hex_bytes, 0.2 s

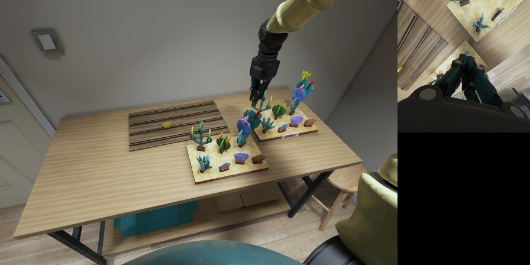R 228 437 636, -1 100 0, 68 0 -73, 4. Base. Camera 701, 0 71 70, 100 0 0

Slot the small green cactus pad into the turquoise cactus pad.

76F7F4814800800800FFF800800800
